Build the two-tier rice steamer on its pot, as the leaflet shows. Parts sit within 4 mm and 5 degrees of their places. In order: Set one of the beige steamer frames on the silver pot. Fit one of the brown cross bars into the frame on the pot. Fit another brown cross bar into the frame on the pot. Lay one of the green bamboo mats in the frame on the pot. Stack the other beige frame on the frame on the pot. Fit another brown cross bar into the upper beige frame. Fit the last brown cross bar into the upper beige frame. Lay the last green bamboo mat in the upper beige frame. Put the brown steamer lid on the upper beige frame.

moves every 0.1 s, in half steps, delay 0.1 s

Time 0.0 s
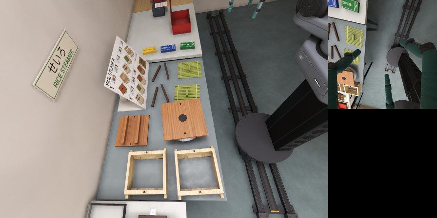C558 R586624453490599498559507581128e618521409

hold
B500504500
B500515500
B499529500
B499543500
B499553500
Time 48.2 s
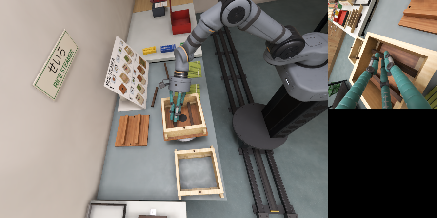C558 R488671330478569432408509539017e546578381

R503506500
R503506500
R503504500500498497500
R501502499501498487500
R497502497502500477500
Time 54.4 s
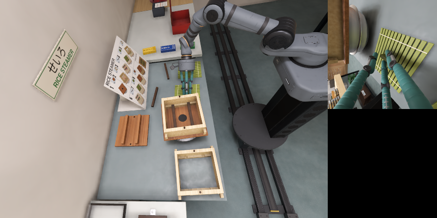C558 R506700388494570429417535543029e543601425

hold
hold
hold
hold
hold
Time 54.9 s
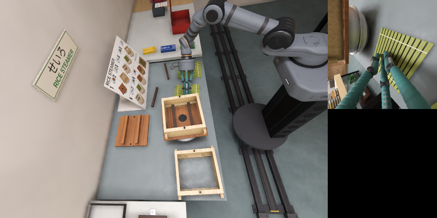C558 R506700388494570429417535542015e543601425

R500498500
R500486500
R500470500
R500442500
R500418497
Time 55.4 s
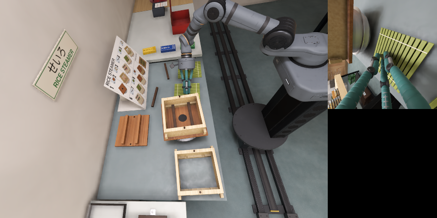C558 R506694388494571429417535543015e545596425

R500400497
R501394496
R500392497499498499500
R498394496
R498398493
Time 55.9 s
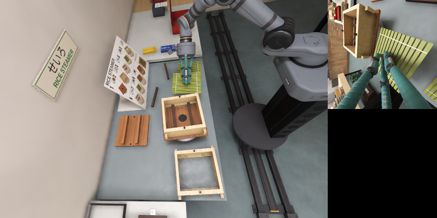C558 R506666387494571430417535543015e553577420

R498406487497498500500
R495426470497496500500
R491448451499494499500
R486474424499494499500
R483490404500492500500
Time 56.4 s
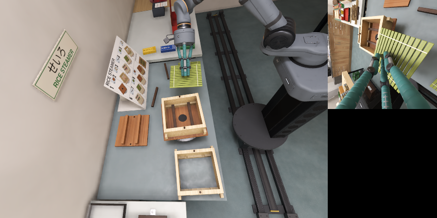C558 R504649377497571429415536540015e557570412

R483498396499492501500
R481500394499492501500
R481500394500492500500
R483500396500492500500
R484502403499494501500
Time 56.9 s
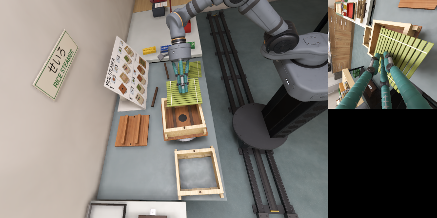C558 R500648349503570429412536532015e551572395

R486504416499494501500
R488510434
R491516451500496500500
R495520473
R498520490
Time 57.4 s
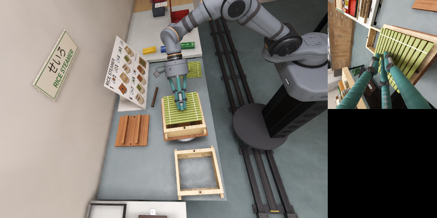C558 R498652332506570429411536528015e547576385

R499514501
hold
hold
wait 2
R501508501
R501516501
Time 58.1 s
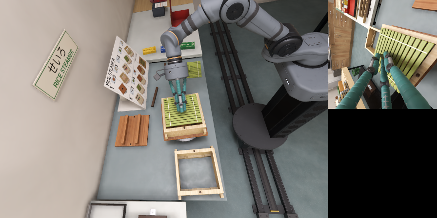C558 R497654332506570429411536529015e546577385

R500516500
R500510500
R500512500
R500516500
R500524500
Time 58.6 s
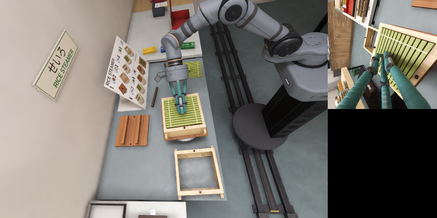C558 R497658332506570429411536528015e545579385

R500530500
R500534500
R500534500
R501526501
R501518501501502501500
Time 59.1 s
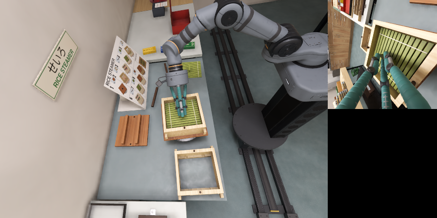C558 R497666332506570429411536528015e543583385

R500512503
R499508501
R500506500
hold
hold
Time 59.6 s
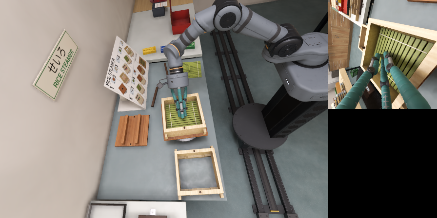C558 R497669333505570429411535529015e542583385

R500500500500500500511
hold
hold
R500500500
hold
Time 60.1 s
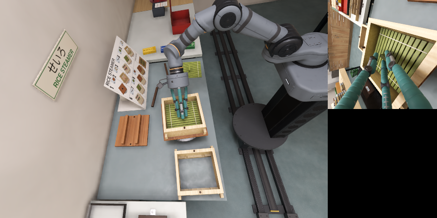C558 R498669333505570429411535529026e542583385

hold
R500486500500500500521
R500470500
R501444499
R503426497
R508426486501504501500
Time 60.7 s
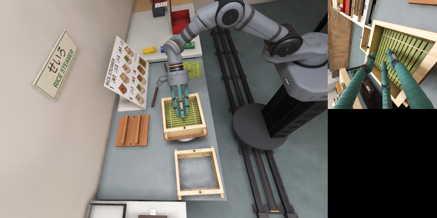C558 R498660332504570429411535529046e546577384

R517442470503512503500
R531464447506520505500
R539482430509526508500
R544494418510532507500e583438435
R541500415510534507500
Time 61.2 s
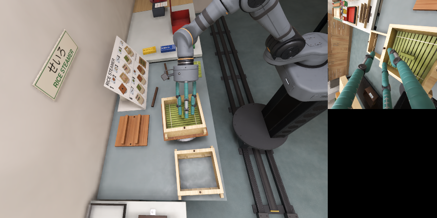C558 R505649320489574433416529546047e564561372

R536502415510534507500
R533506413510534507500
R526516412510536507500
R519524413509536508500
R512528418509534508500
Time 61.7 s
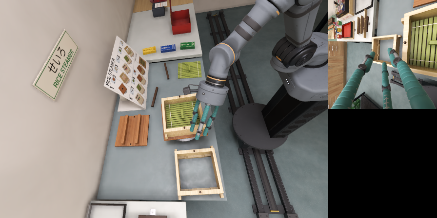C558 R513651297465577447434519573047e581555351

R508532422507532507500
R503532426507530507500
R501532432507528507500
R495530432506528508500
R488532428506532511500
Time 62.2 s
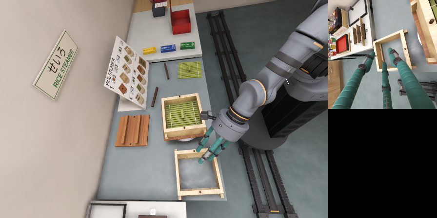C558 R516660277448578464456512589047e592564324

R481534421507536513500
R476536417507536513500
R471536417507534513500
R470534427507530513500
R473530439506524511500
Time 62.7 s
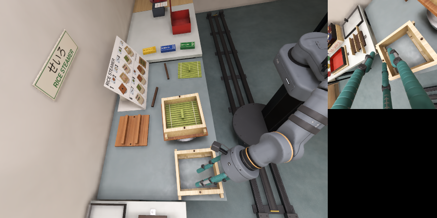C558 R511670257434575488485502599047e595587300

R479524458503516508500
R485518478502508507500
hold
R497502497
hold
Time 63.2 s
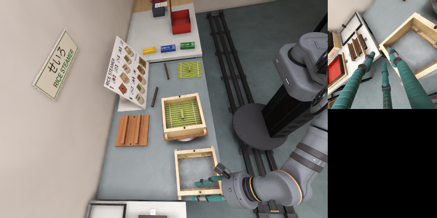C558 R508675249430571498495499600047e594598293

hold
hold
hold
R497512500
R496526499
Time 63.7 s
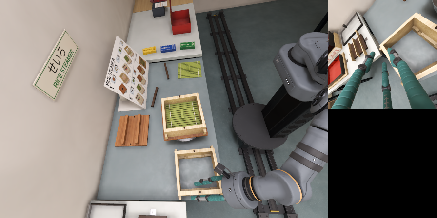C558 R508676249430571497495499600047e594598293

R497542497e500538494
R499552499497500500500
R501562499
R500562500
R500554500
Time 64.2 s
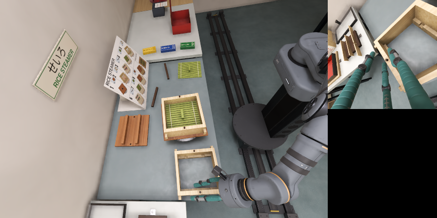C558 R508690249430571497495500600047e593609292

R500538500
R501518499
hold
hold
hold
R500500500500500500460
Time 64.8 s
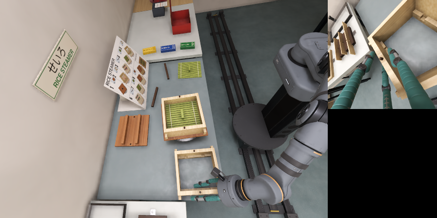C558 R508695249430571496495500600047e592613291

R500500500500500500460
R500500500500500500460
R500500500500500500460
R500500500500500500466
hold
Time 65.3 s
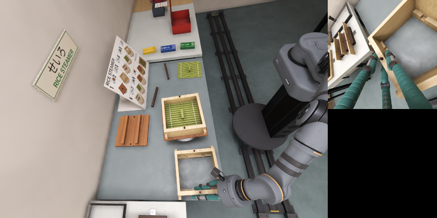C558 R508695249430571496495500600026e592613291

hold
hold
R500492500
R500478500
R499452501
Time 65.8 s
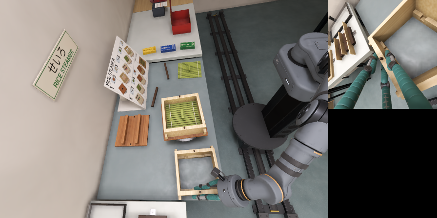C558 R508693249430571496495501600026e592612291

R499424504
R500402506
R500390508
R499388510
R499388510
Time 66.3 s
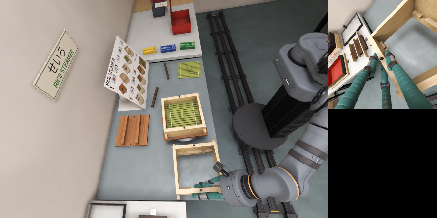C558 R507669250430571496495502600026e594593295

R499392510
R498396511
R495414526e509458522
R492436547
R488462571
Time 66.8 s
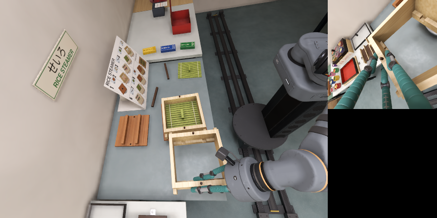C558 R506645256430571495495502600026e597579302

R484482592504500501500
R483494605
R484498611506500500500
R485498609
R482498609
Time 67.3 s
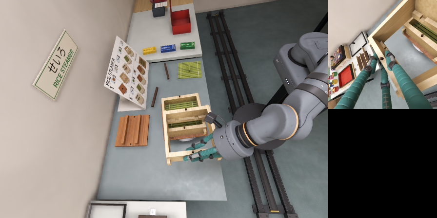C558 R502643283430571495493501600026e598567318

R482500607
R483500602504500498500
R487500590
R490502575503500500500
R493510554
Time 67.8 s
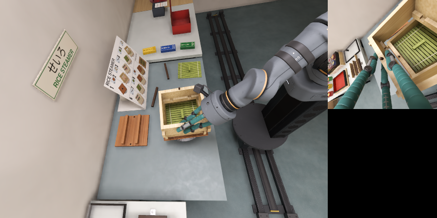C558 R497644308430571494492501600026e596561331

R497516530
R499514510
hold
hold
hold
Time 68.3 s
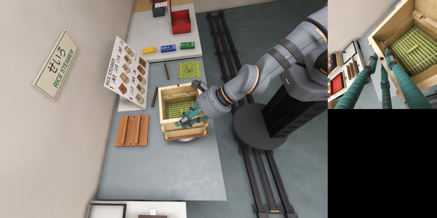C558 R496646312430571495493500600026e596563332

R501498501
hold
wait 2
R500504500504500501500
R500510500506500500500
R500512500
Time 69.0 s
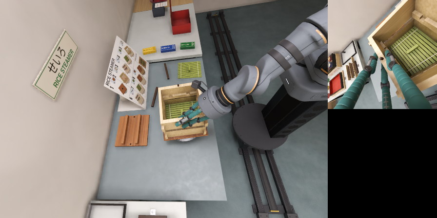C558 R497648312430571496493499600026e595564332

R500508500
R501506501
R501506501
R501508501
R501510501
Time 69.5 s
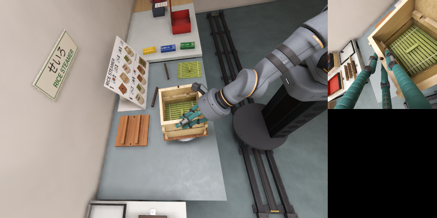C558 R496651312430572496493499600026e595565331

R501510501
R501508501
hold
hold
R500504500500500500514
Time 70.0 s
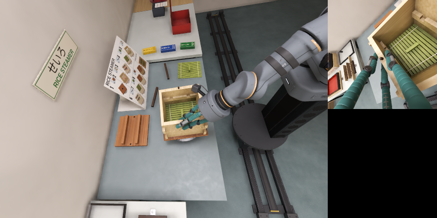C558 R497652312430571496493499600026e595567331

hold
hold
hold
R500500500
hold
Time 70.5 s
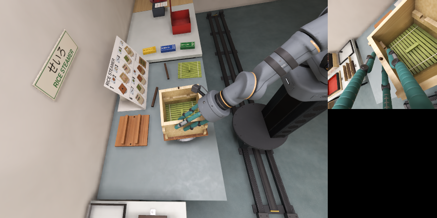C558 R496652312430571496493499600040e595567331

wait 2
R500486500
R500468500
R500440500e510462512
R500420503
R498420514499504499500
